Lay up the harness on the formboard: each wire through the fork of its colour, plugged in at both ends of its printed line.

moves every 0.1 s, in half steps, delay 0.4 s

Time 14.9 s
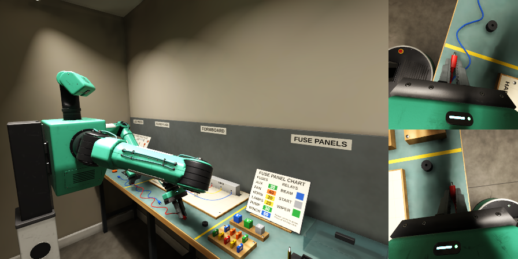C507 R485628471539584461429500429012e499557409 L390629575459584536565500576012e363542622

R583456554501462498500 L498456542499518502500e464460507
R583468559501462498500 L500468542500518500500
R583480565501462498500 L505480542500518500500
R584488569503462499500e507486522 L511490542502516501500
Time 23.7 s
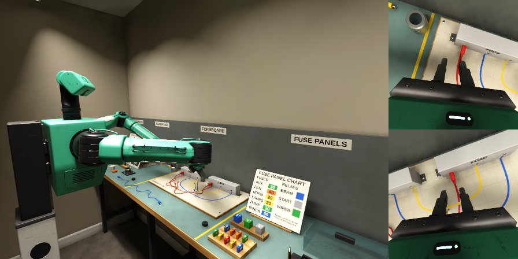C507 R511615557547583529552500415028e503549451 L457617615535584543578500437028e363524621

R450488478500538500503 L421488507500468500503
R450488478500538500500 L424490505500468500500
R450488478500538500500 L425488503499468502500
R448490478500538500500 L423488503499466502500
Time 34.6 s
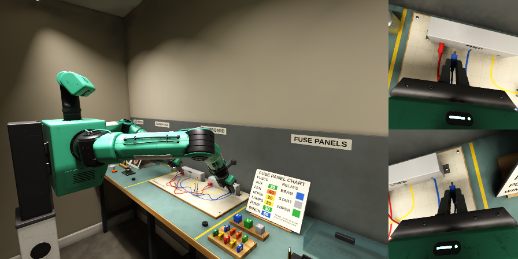C507 R551623520542584535564500423012e503534420 L473624607540584537568500426012e373538617

hold
R489510513 L507512492
R479522529 L520524484
R475532542 L529534478
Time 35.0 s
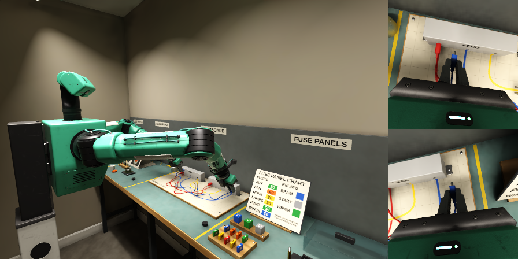C507 R551622520541584536567500425012e503534420 L474624606541584536566500425012e373538617

R476534545 L531536479
R482526538 L527528484501500498500
R494512530 L521514495
R504502520 L515504505
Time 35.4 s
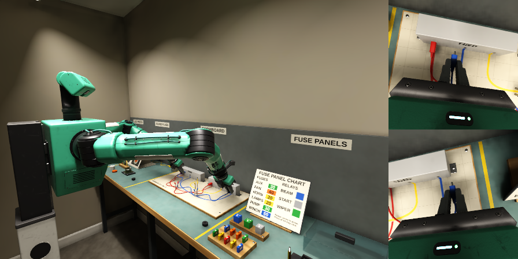C507 R549625523541584536567500425012e503535423 L476627605540584536566500425012e375540615

R512498515 L514498513
R514498515 L516496516
R516498516 L517496519
R519498517 L523498525
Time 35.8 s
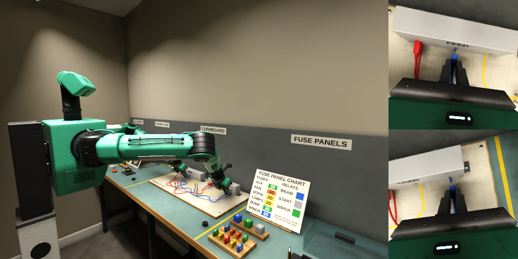C507 R546631532541584536566500425012e504538431 L483633602541584536566500425012e382545611

R521498518501500498500 L522500522
R520498515 L519500519
hold
hold
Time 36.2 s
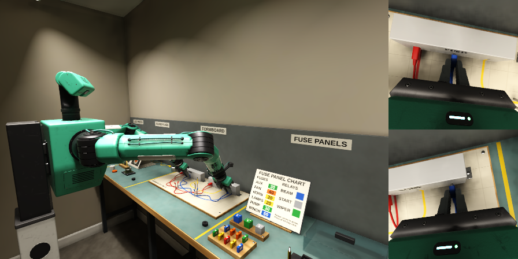C507 R549631535540584536567501425012e504539435 L485633604540584536566500425012e383546609

R505498504 L506500506
R496498499 L496498499
R494498498 L494498498
hold
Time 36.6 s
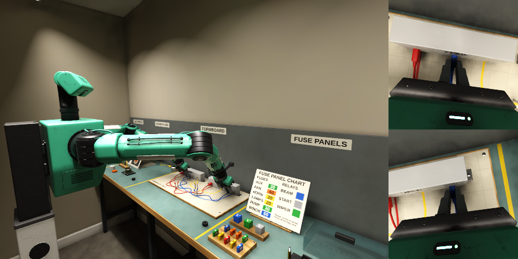C507 R549631535539585536567500426012e504540438 L486633604539585535566500425012e384547608

L496498499
hold
hold
hold
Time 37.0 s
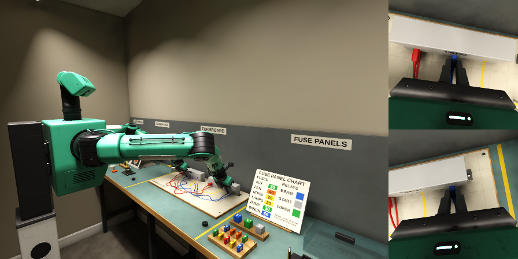C507 R549631535540584536567500425012e504539436 L486633604541584536566500425012e383546609

R496498499500500500516 L496498499500500500516
hold
hold
R496496501
R492486497 L492488497
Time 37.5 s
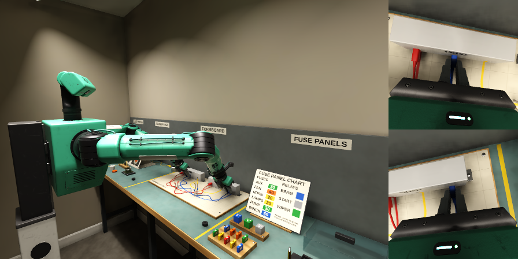C507 R549631535541584536567500425013e504539436 L486633604541584536566500425012e383546610

R486468491 L486470491
R477446479500502500500e498472474 L475446487500498500500
R467430467500506500500e496458463 L460426486500496500500
R463432460500510500500e494466456 L444424502501492498500
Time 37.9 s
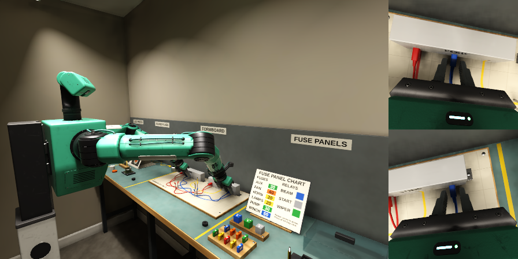C507 R549631535540584536567500425028e504539435 L486633604541584536566500425028e383546609

R468450459500514500500e494478462 L426438525503484497500
R472468459500518500500e495490466 L415452544503478497500
R473478455498522499500 L411460554503476499500
R472480452498522499500 L412462558503474499500
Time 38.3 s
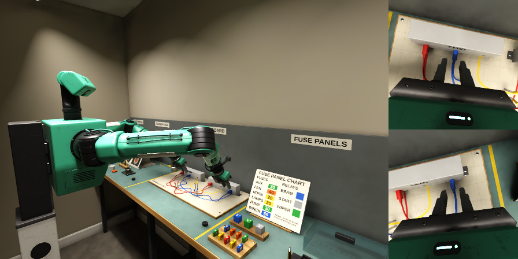C507 R544619530542584535565500424028e504533429 L480621602540584537568500427028e379539613

R472482452500522500500 L413466561503474499500
R472482452500522500500 L417470569505474498500
R471480454499522502500 L422478577505474498500
R471480454499520502500 L428486585503474499500
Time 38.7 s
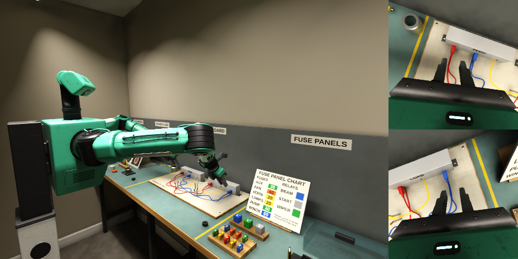C507 R539613520547584529553500415028e502530419 L462611611535582545578500438028e366531620

R473484457500518500500 L436494592503474499500e451498513
R474484459500518500500e494494481 L444500595504474499500e459500509
R475484462500516500500 L451504597504476499500e468506508
R478484465498514499500 L458508598504476499497e475508506
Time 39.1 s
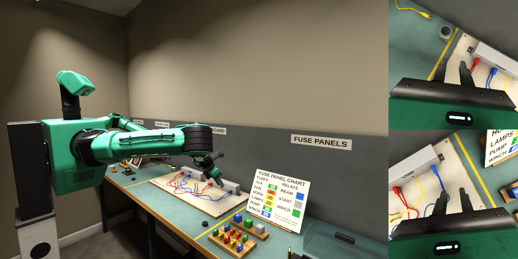C507 R533609510550584521539500408028e500529411 L446605626528580553589500454028e351527626

R478488467498514499500 L461514599504476499500
R479488469500512500500 L465516600504478499500
R480488472500510500500 L465516602504478499500
R482488473499510502500 L465516600505478498500
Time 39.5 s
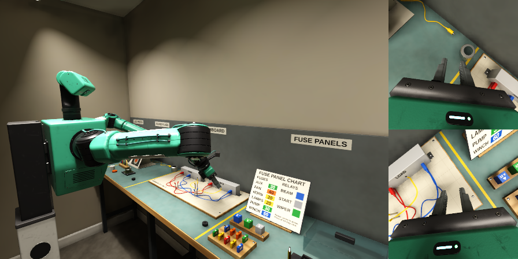C507 R528606501553584515527500404028e498528405 L434606647518578559596500471028e340527629

R481488474499510502500 L468518597503478497500
R481488470500512500503 L471528596503480499500
R476482466500514500500 L475536589504482499500
R478482467500514500500 L479540571504486499500
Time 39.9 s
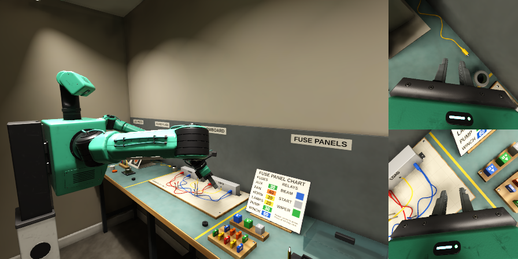C507 R524604495554584510519500402028e496529400 L427609668507577564599501488025e337531629

R483484475 L484534552504490499500
R490490486498504499500 L489522530503494499500
L496508511
R496498499500502500500
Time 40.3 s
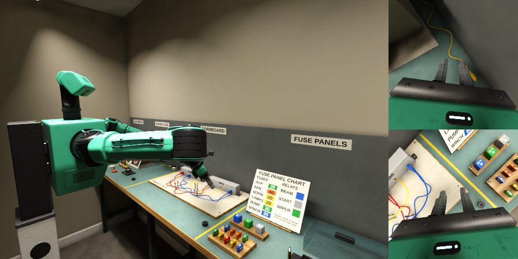C507 R520601488554584505510500400031e495529395 L421617688498575566600500503025e339536629

hold
hold
hold
hold
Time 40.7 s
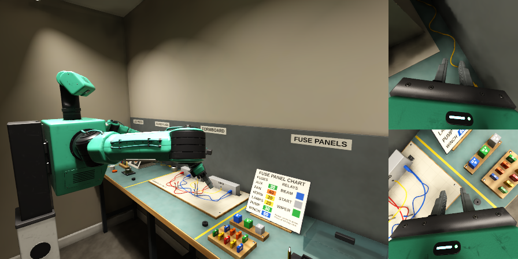C507 R519599486555584503507500400031e493529393 L420621694496574567600500506025e342540629

hold
L499498497
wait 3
L496520505
L495542513500498500500
L494558517
L496560518500498500500
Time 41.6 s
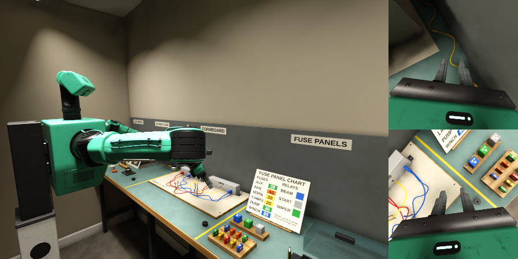C507 R519599486554584503506500400031e493529393 L420621694496574567600500506025e342540629

L497556516
L495544513500498500500
L495526507
hold
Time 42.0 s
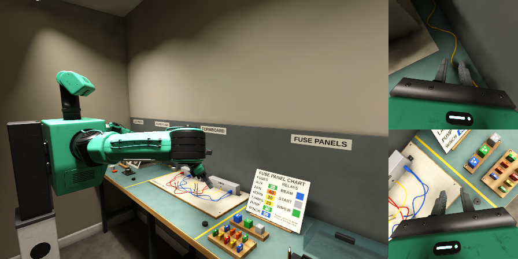C507 R519599486554584503506500400031e493529393 L419630697495574567600500507025e345545628

hold
hold
L498498499
L499502502
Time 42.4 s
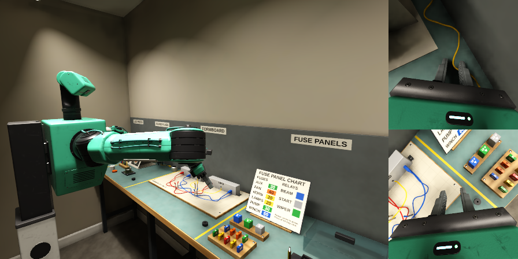C507 R519599486554584503506500400031e493529393 L419639700494574566600500509025e349552626

L498506506
L498506506
L498498499
hold
hold
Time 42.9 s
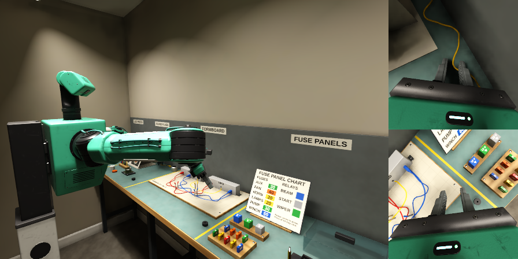C507 R519599486554584503506500400031e493529393 L419639700494574567600500508025e349552626

hold
hold
hold
L496498499500500500475
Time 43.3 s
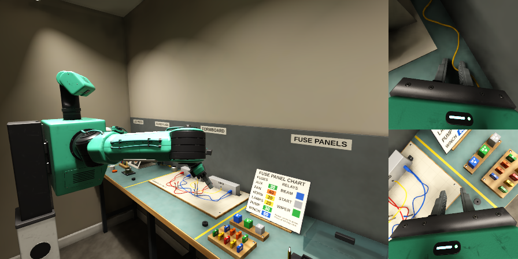C507 R519599486554584503506500400031e493529393 L419639700494574566600500509025e349553626

hold
hold
hold
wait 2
L499474491
